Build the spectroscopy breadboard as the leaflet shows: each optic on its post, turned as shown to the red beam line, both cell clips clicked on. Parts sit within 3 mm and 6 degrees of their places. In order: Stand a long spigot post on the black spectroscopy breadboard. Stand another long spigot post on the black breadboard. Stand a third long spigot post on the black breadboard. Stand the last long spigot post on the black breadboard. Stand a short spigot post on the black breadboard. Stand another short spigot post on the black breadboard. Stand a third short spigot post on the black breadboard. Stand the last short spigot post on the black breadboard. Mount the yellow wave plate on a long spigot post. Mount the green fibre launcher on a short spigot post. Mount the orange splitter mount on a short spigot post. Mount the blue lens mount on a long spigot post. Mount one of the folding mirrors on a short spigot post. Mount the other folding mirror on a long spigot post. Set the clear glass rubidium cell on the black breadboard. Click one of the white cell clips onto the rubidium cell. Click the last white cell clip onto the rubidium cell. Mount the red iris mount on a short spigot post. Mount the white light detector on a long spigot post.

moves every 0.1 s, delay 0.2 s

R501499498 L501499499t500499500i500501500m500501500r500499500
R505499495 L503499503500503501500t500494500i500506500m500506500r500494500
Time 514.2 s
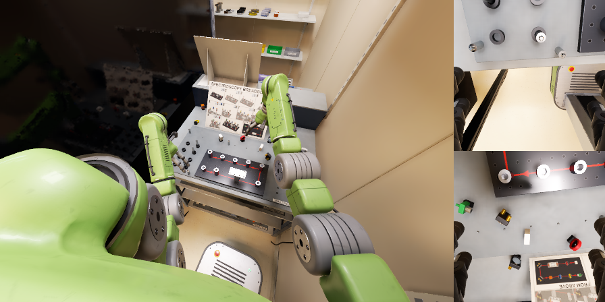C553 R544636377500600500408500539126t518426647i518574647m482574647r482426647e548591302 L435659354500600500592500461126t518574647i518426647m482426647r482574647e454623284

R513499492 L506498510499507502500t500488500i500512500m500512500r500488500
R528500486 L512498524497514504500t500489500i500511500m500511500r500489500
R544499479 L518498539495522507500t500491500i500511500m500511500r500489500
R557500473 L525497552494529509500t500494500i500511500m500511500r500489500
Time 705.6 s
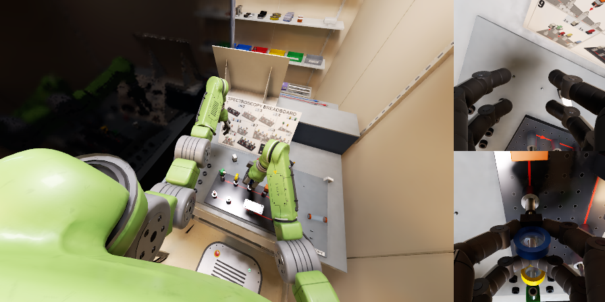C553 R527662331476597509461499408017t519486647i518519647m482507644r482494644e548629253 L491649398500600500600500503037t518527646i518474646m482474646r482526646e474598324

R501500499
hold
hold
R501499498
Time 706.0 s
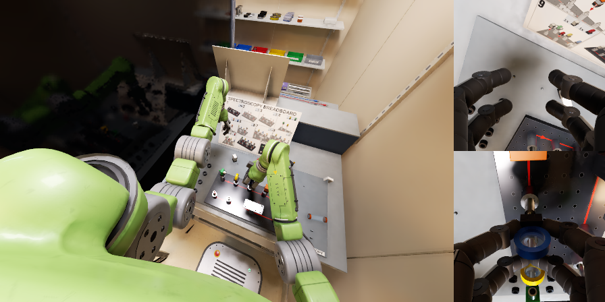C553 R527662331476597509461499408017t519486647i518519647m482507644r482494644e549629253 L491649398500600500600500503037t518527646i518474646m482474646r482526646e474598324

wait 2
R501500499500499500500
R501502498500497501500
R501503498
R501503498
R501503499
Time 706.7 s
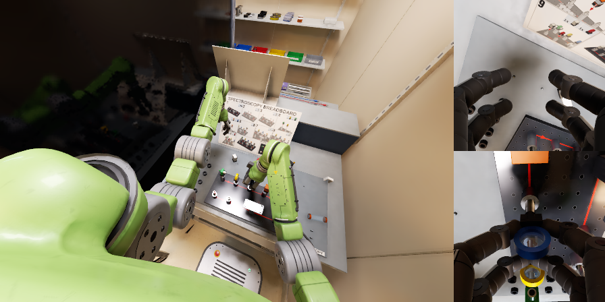C553 R528663331475597508463499407017t519486647i518519647m482507644r482494644e549629253 L491649398500600500600500503037t518527646i518474646m482474646r482526646e474598324

R501504499
R500504498
R500504498
hold
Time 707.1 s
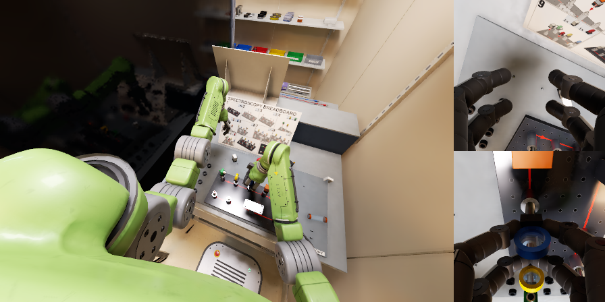C553 R528665331475597508463499407017t519486647i518519647m482507644r482494644e549630253 L491649398500600500600500503037t518527646i518474646m482474646r482526646e474598324

hold
hold
R500500499t500504498i500493498m500499499r500501499
Rt500499500i500499500m500499500r500501500
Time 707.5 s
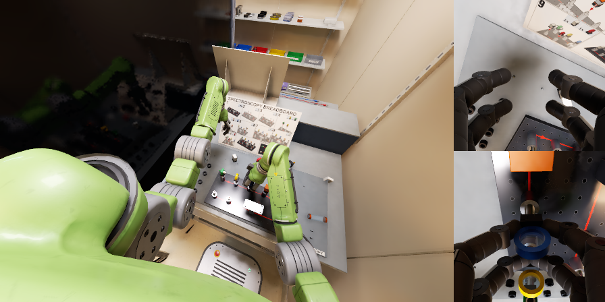C553 R528666331475597508463499407017t519486647i518519647m482507644r482494644e549630252 L491649398500600500600500503037t518527646i518474646m482474646r482526646e474598324

Ri500501500m500501500r500499500
Rt500499500i500502500m500502500r500498500
Rt500498500i500502500m500503500r500497500
Rt500497500i500503500m500503500r500497500
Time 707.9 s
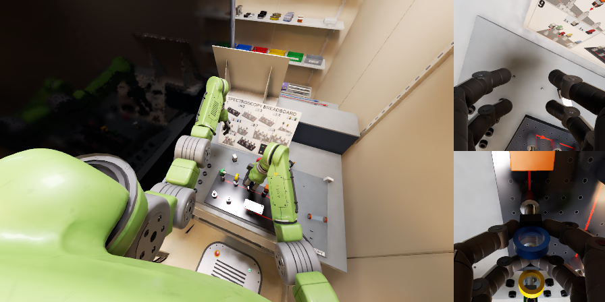C553 R528666331475597508463499407021t519484647i518521648m482508644r482493644e549630252 L491649398500600500600500503037t518527646i518474646m482474646r482526646e474598324

Rt500492499i500507499m500511501r500488501
Rt500488499i500512499m500517502r500481502
Rt500488500m500518502r500481502
Ri500505499
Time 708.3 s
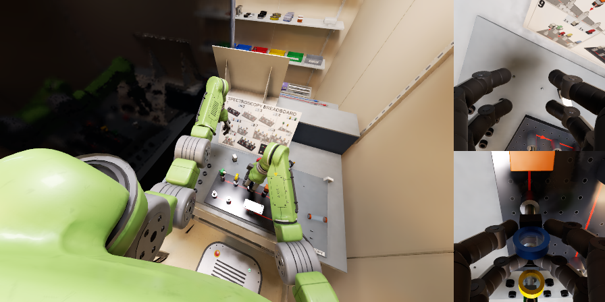C553 R528666331475597508463499407031t518478647i518525647m482515645r482486645e549630252 L491649398500600500600500503037t518527646i518474646m482474646r482526646e474598324

Rt500497500i500501500m500507501r500493501
Ri500499500
hold
R501499499
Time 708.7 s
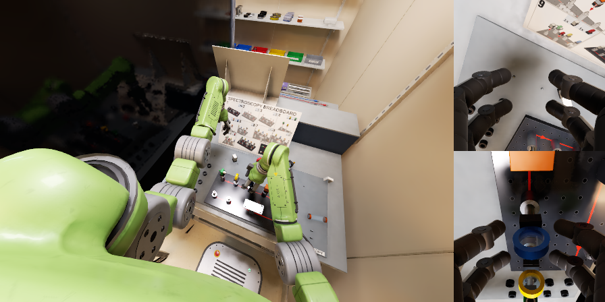C553 R528666331475597508463499407048t518469647i518532646m482531647r482469647e549631252 L491649398500600500600500503037t518527646i518474646m482474646r482526646e474598324

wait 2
R500493498
R500482498
R500473499
R501469499
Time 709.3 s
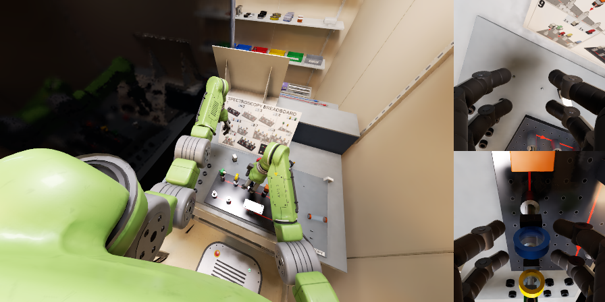C553 R528664331475596508463499407047t518469646i518532646m482531647r482469647e549629253 L491649398500600500600500503037t518527646i518474646m482474646r482526646e474598324

R505474502499504499500
R512486507498512497500
R522496515498524495500
R534500523498536493500
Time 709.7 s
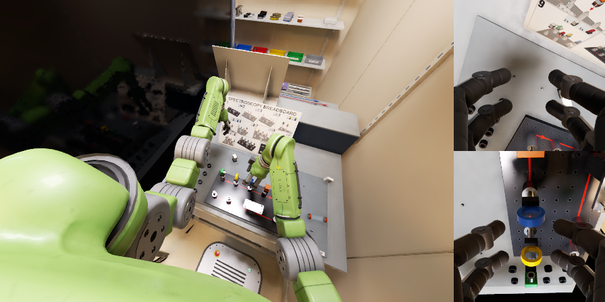C553 R529653332477597509459499409047t518469646i518532646m482531647r482469647e549624256 L491649398500600500600500503037t518527646i518474646m482474646r482526646e475598324

R543500528499544492500
R547500529501548492500
R549499529504550492500
R550498528507550493500
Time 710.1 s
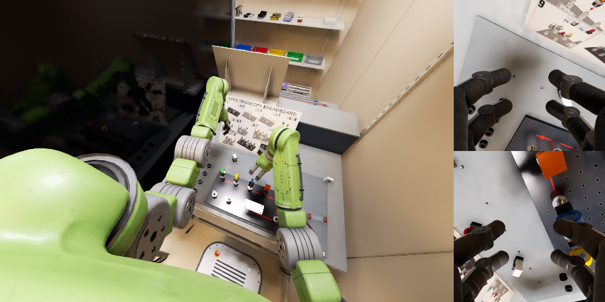C553 R544653342492599514418502442047t518469646i518532646m482531647r482469647e551624264 L491649398500600500600500503037t518527646i518474646m482474646r482526646e474598324

R550498526510550494500
R550498524513549495500
R550503523515549495500e507501509
R550511522518548496500
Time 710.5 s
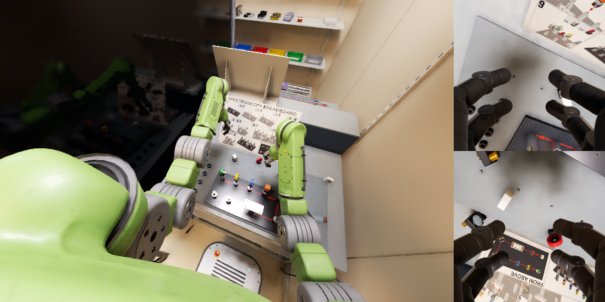C553 R565653354515597521401512511047t518468646i518532646m482531647r482469647e554625271 L491649398500600500600500503037t518527646i518474646m482474646r482526646e474598323

R544524519518542497500
R535538515517534498500
R524541510513523498500
R512532504508512499500
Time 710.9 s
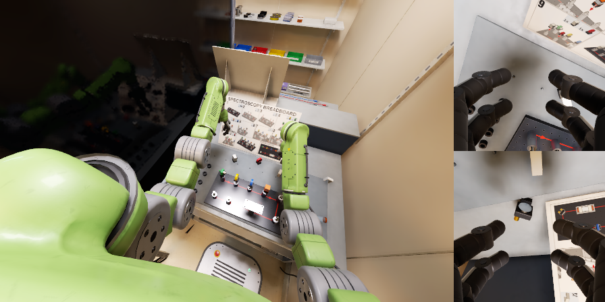C553 R585660363535590526429507570047t518468646i518532646m482531647r482469647e556628273 L491649398500600500600500503037t518527646i518474646m482474646r482526646e474599323

R504519500504505499500
hold
hold
hold
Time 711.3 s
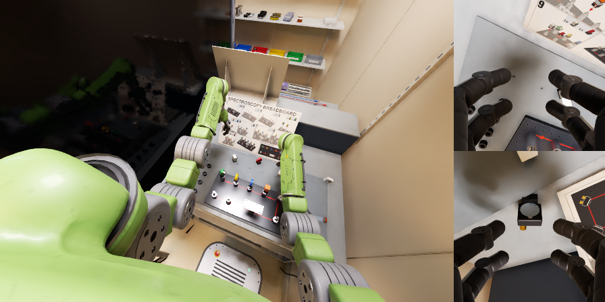C553 R590672365541587528442501582047t518468646i518532646m482531647r482469647e556630272 L491649398500600500600500503037t518527646i518474646m482474646r482526646e474598323

hold
R507501504499495502500i500499500m500499500r500501500e506501507
R514504509498491503500t500506499i500491498m500491498r500509498
R515510510497491503500t500502500i500498500m500498500r500503500
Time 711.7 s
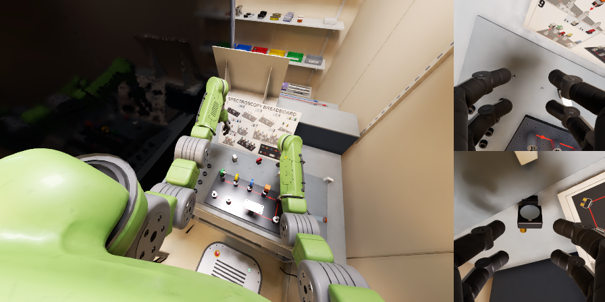C553 R590672366541587528442501581047t518468646i518532646m482531647r482469647e557631272 L491649398500600500600500503037t518527646i518474646m482474646r482526646e474599323

R512516508498493503500t500504499i500494499m500494499r500506499
R506517503499496502500t500511497i500485496m500485496r500515496
R502512500500498501500t500500501i500501501m500501501r500498501
R499506499
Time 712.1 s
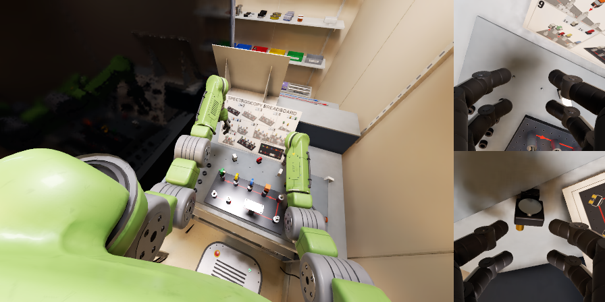C553 R596676370534590529433501574037t518473646i518526646m482525646r482475646e561628275 L491648398500600500600500503037t518527646i518474646m482474646r482526646e474598323

Rt500495502i500507502m500509502r500491502
Rt500498500
Ri500501500m500502500
Rt500504500i500497500m500497500r500503500
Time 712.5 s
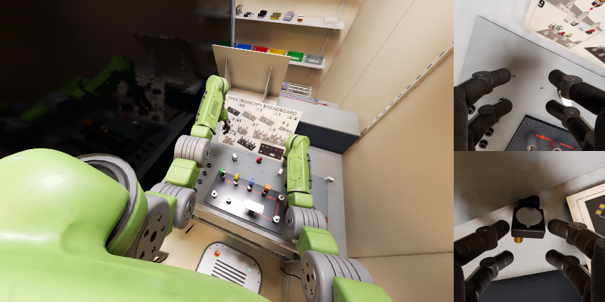C553 R596679370533590530432501573040t518472647i518528647m482527647r482473647e561628275 L491648398500600500600500503037t518527646i518474646m482474646r482526646e474598323

Rt500509500i500491500m500491500r500509500
R500499498t500512500i500488500m500488500r500512500
Rt500503499i500496499m500497499r500503499
Rt500509497i500486495m500489496r500511496
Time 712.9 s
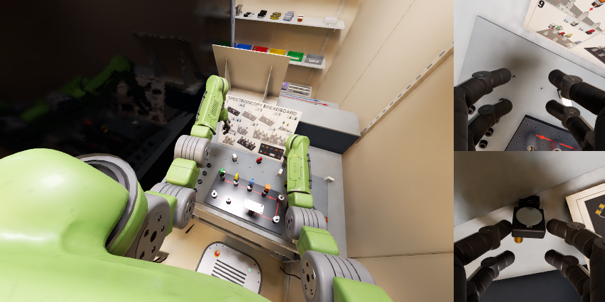C553 R596679370533590530432501573029t518478647i518523647m482520647r482480647e561628275 L491648398500600500600500503037t518527646i518474646m482474646r482526646e474598323

Rt500516493i500475489m500480491r500520491
Rt500520491i500471487m500476489r500524489
Rt500520491m500484492r500516492
Rt500522491i500470487m500487494r500513494
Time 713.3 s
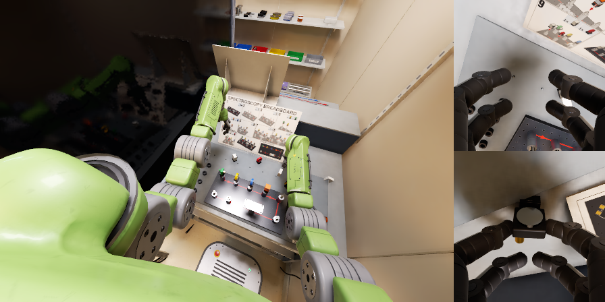C553 R596679370533590530432501573026t518479646i518521646m482506641r482494641e561628275 L491648398500600500600500503037t518527646i518474646m482474646r482526646e474598323

Ri500469487
Rm500487494r500513494
hold
R501496498
R503493498
R505488497
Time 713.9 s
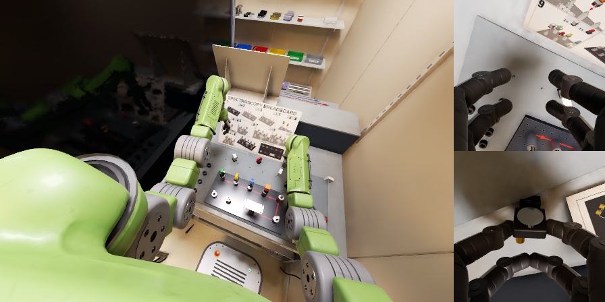C553 R596678370533590530432501573026t518480646i518522646m482505641r482495641e561628275 L491648398500600500600500503037t518527646i518474646m482474646r482526646e474598323

R506483496
R507480496
R507481496
R505486496
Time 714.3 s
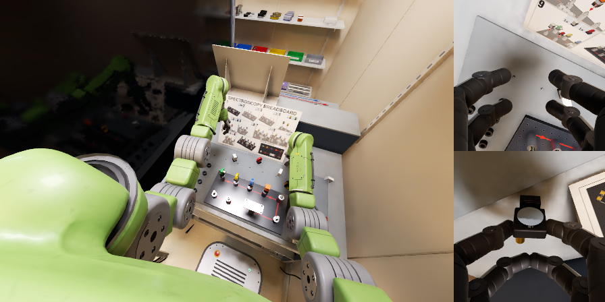C553 R598672369533590530432500573026t518480646i518522646m482505641r482495641e562627275 L491648398500600500600500503037t518527646i518474646m482474646r482526646e474598323

R503490497
R502490498
R500489499
R498493500
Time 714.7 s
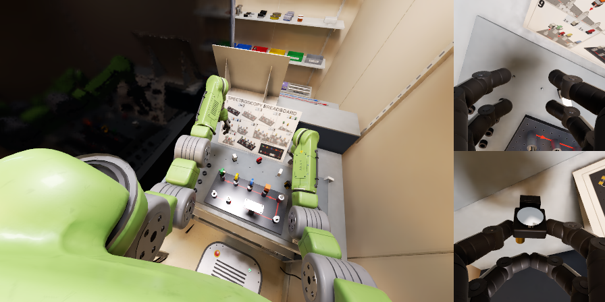C553 R599667368533590530432501573026t518480646i518522646m482505641r482495641e563627275 L491648398500600500600500503037t518527646i518474646m482474646r482526646e474598323

R496498501
R493502501
R491503502
R493503501
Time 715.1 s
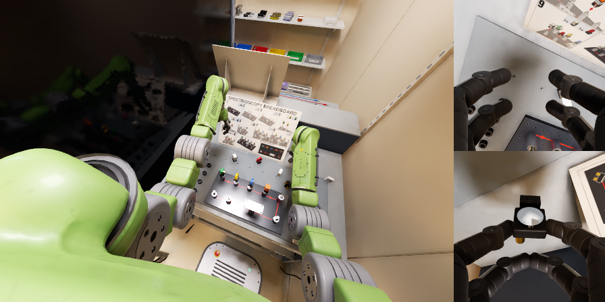C553 R598666369533590530432501573026t518480646i518522646m482505641r482495641e562626276 L491648398500600500600500503037t518527646i518474646m482474646r482526646e474598323

R495501501
hold
hold
hold
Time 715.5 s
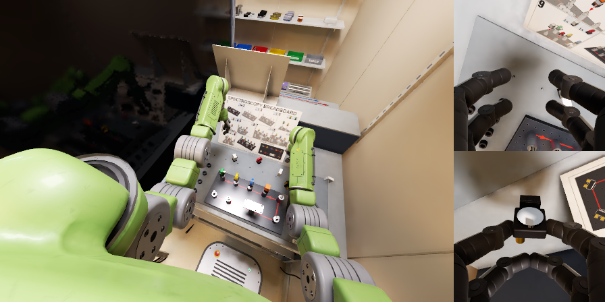C553 R596667370533590530432501573026t518480646i518522646m482505641r482495641e561626276 L491648398500600500600500503037t518527646i518474646m482474646r482526646e474598323

R500497498 L500497498
R500490498e500490502 L500490498e500491502
R500481499e500481502 L500481498e500482502
R500475499e500475503 L500474499e501476503
R500475498e500476503 L500474498e501475503
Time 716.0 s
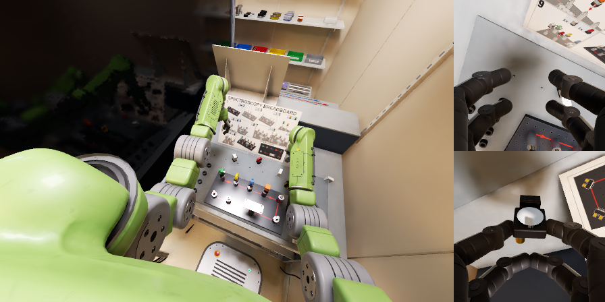C553 R596667370533590530432501573026t518480646i518522646m482505641r482495641e561624276 L491647398500600500600500503037t518527646i518474646m482474646r482526646e474596323

R500476498e500477502 L500476498e500476503
R500482498e500478502 L500483498e500481502
hold
L500498499
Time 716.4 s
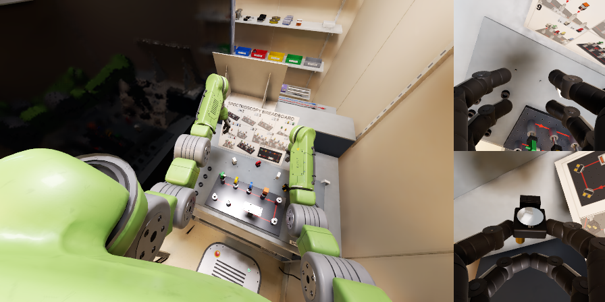C553 R596666370533590530432501573026t518480646i518522646m482505641r482495641e561625277 L491647398500600500600500503037t518527646i518474646m482474646r482526646e474596324

R500500499
hold
hold
R496497491500501499500
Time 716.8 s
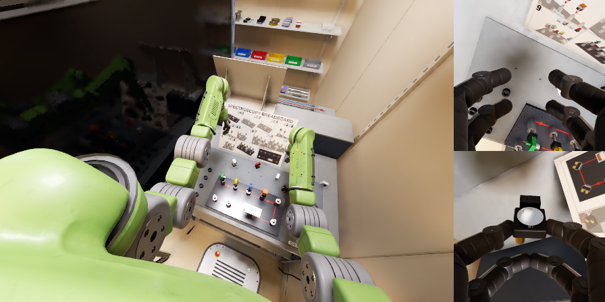C553 R596667370533590530432501573026t518480646i518522646m482505641r482495641e561626276 L491648398500600500600500503037t518527646i518474646m482474646r482526646e474598323

R492497481500502499500
R484498465500505500500
R477499451500507500500
R471499441500508499500
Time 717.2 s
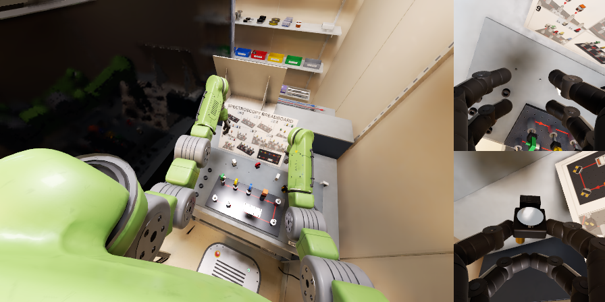C553 R593667365534589529433501575026t518480646i518522646m482505641r482495641e559630270 L491648398500600500600500503037t518527646i518474646m482474646r482526646e474598323

R469499437500509499500
R469500435500510499500
R469501436500510499500
R472500442500509499500
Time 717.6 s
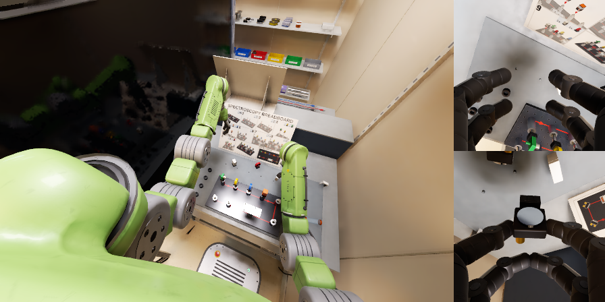C553 R581666341538589526442500582026t518480646i518522646m482505641r482495641e552639250 L491648398500600500600500503037t518527646i518474646m482474646r482526646e474598324

R477500451500507499500
R484502467499505499500
R491504481
R497503492499502500500
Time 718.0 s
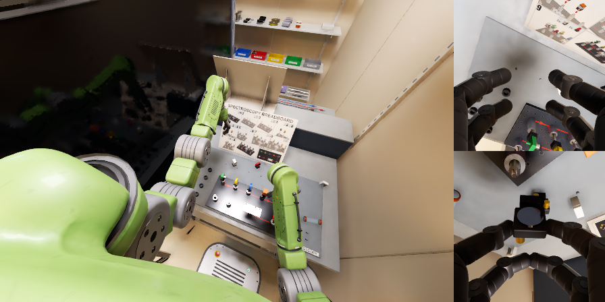C553 R570666319542588523451500587026t518480646i518522646m482505641r482495641e550642233 L491648399500600500600500503037t518527646i518474646m482474646r482526646e475597324

hold
hold
hold
hold
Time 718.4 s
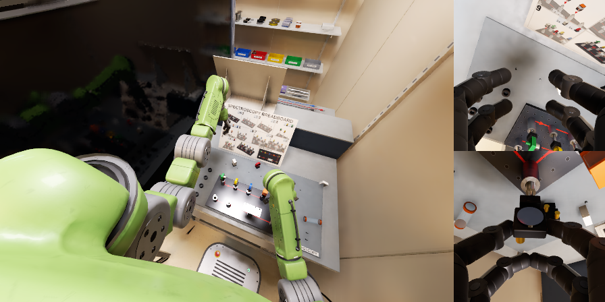C553 R569668316543588521454501589026t518480646i518522646m482505641r482495641e550642232 L491648399500600500600500503037t518527646i518474646m482474646r482526646e474598324

R500501498499500502500
R500503499499501504500
R500503500499501505500
R501503500499500504500
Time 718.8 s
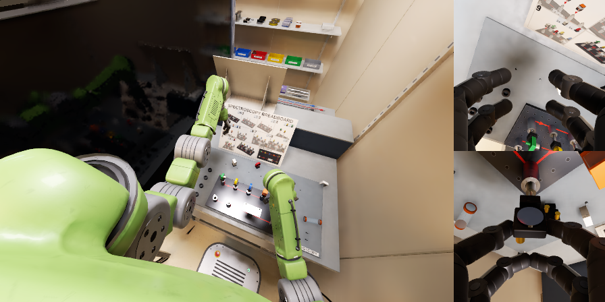C553 R569668316541589521454501589026t518480646i518522646m482505641r482495641e550642232 L491648399500600500600500503037t518527646i518474646m482474646r482526646e475598324

R501503499
R500504499
R499504498
R500504498
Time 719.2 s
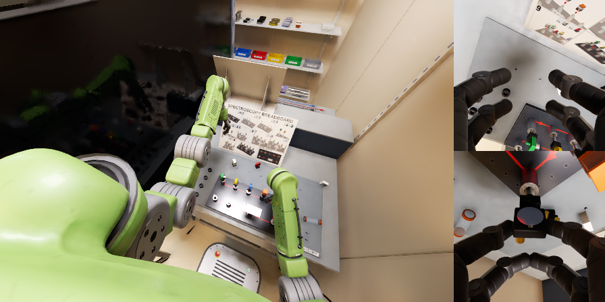C553 R569670316538591519454500589026t518480646i518522646m482505641r482495641e550642233 L491648399500600500600500503037t518527646i518474646m482474646r482526646e474598324

R500504499
R500504499
R500502499
hold
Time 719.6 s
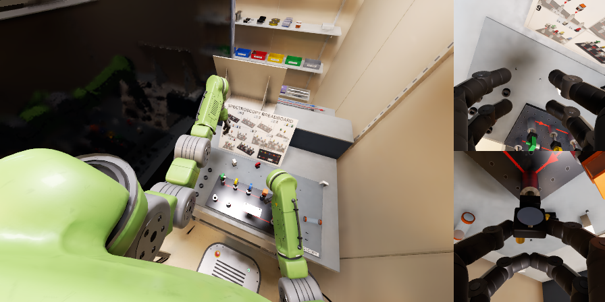C553 R569672317538591519454500589026t518480646i518522646m482505641r482495641e551643232 L491648399500600500600500503037t518527646i518474646m482474646r482526646e474598324

hold
Rt500511497i500483495m500493497r500507497 L506499493500502500500t500505500i500495500m500495500r500505500
Rt500499500i500499500m500499500r500501500 L514499487500505500500
Ri500501500m500501500r500499500 L526499478500510500500
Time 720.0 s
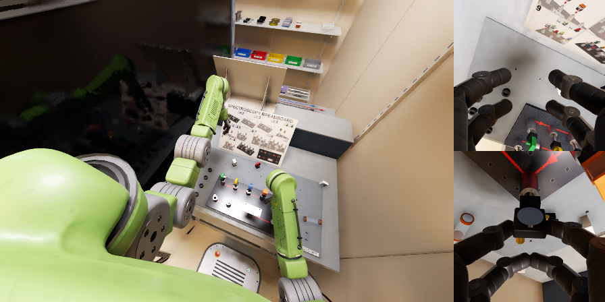C553 R569672316538591519454500589026t518480646i518522646m482506642r482494642e551643232 L492648398500600500600500502039t518528646i518473647m482473646r482527646e475598323

Rt500499500i500502500m500501500r500499500 L537498469500514500500i500498500
Rt500499500i500502500m500502500r500498500 L546499462500518500500
R501497498t500498500i500502500m500502500r500498500 L549499459500520500500
R500489499t500491500i500508500m500516503r500484503 L550499458499520500500
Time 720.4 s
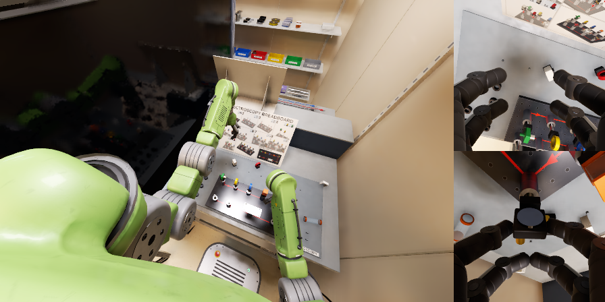C553 R569672316538591519454500589031t518477646i518525647m482508642r482492642e551643232 L506648387500600501598500483047t518531646i518469647m482469646r482531646e480601315

R500481499t500491500i500508500m500520504r500480504 L551499458499520500500
R503480500t500495500i500505500m500518503r500482503 L551500459499520500500
R509486500499501502500t500499500m500511502r500489502 L551500459499520499500
R522493500497501504500 L551500459499520499500
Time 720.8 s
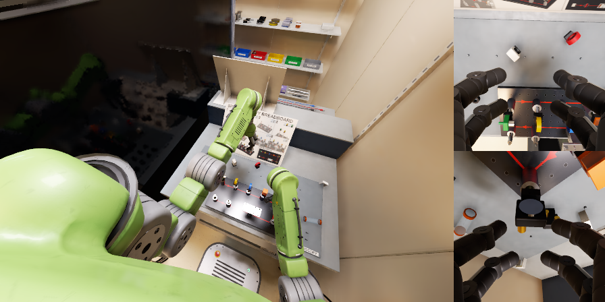C552 R569666317537591520454500589047t518469647i518532647m482525646r482475646e550641234 L527648370499600500589501455047t518531646i518469647m482469646r482531646e488602306

R537498500496500507500m500503501 L551499460500520499500
R553500496495500509500m500502500r500498500 L551500460500520500500
R565501488495500511500 L551503460499520500500
R568501476494500512500 L551513460499520499500
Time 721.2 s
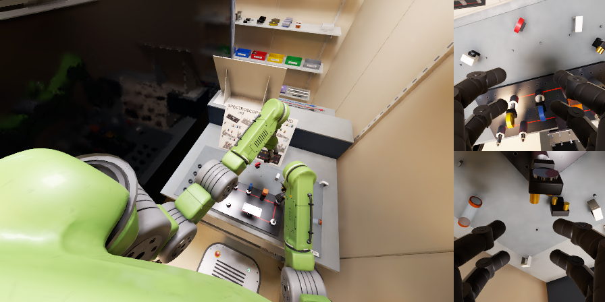C553 R584665316529595514454500589047t518469647i518532647m482531647r482470647e554639239 L549648353500600500572500431047t518531646i518469647m482469646r482531646e496601299

R566501466494500512500 L550527461500520499500
R558505456494500511500 L545544465500518499500
R548512450494500510500 L536555471500514499500
R534526455494500509500 L522559480500509499500
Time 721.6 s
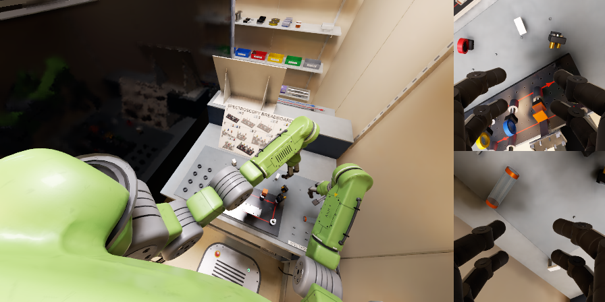C553 R610667303511599507454499589047t518469647i518532647m482531647r482469647e563636241 L569659338499600500550500414047t518531646i518469647m482469646r482531646e506605294

R522536464495500507500 L511555490500505498500
R511534478 L503542497
R504523490 L499526500
R500511497499501499500 L498511501
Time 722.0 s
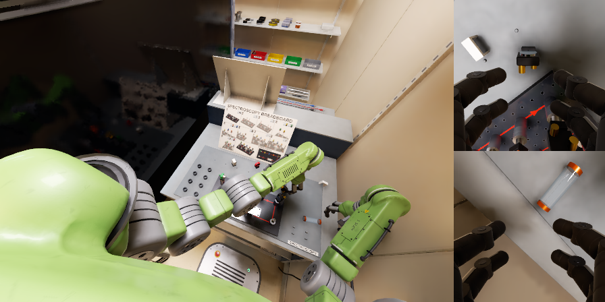C552 R621679288499600501454499589047t518469647i518532647m482531647r482469647e566638238 L576681332499600499542500409047t518531646i518469647m482469646r482531646e510612293

R498503499
R498500499500500500500
hold
hold
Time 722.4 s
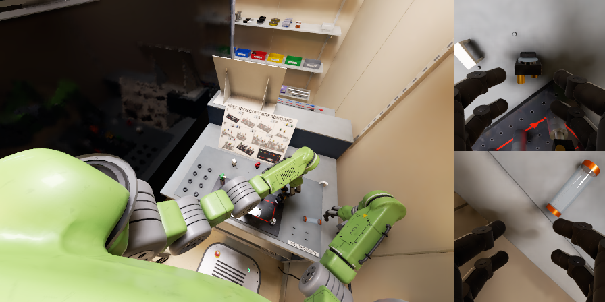C552 R621683287500600500455500589047t518469647i518532647m482531647r482469647e566639237 L576684332500600499542500409047t518531646i518469647m482469646r482531646e510613293

hold
L498500500
R498498501
R497498501 L497500500
hold
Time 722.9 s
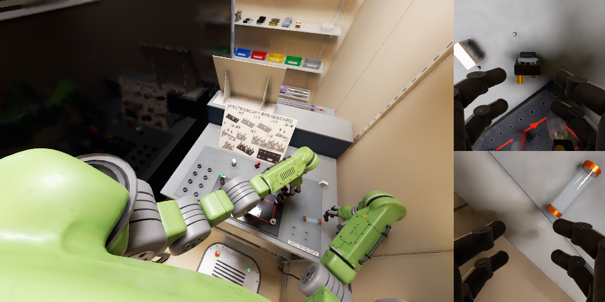C552 R621683287500600500455500589047t518469647i518532647m482531647r482469647e565639237 L576684332500600499542499409047t518531646i518469647m482469646r482531646e510614293

hold
hold
L499502499
L498506499501499500500
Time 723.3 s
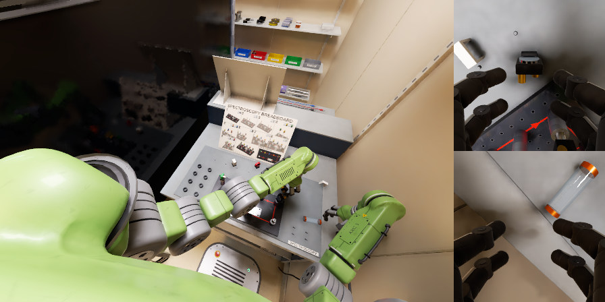C552 R621682288500600500454500589047t518469647i518532647m482531647r482469647e565639237 L576684333500600499542499409047t518531646i518469647m482469646r482531646e510614293

L498511499
L498515499
L499513500
L498509500
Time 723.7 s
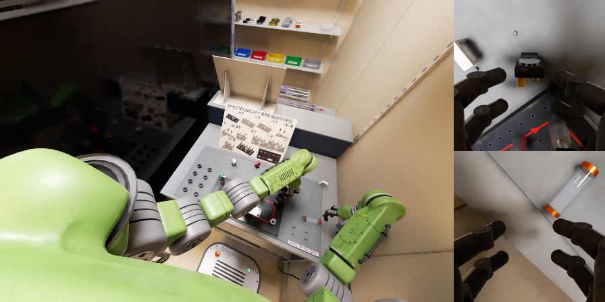C552 R621682288500600500455500589047t518469647i518532647m482531647r482469647e565639237 L576689332500600500543500410047t518531646i518469647m482469646r482531646e510615293

hold
L499500499
L499499499
hold
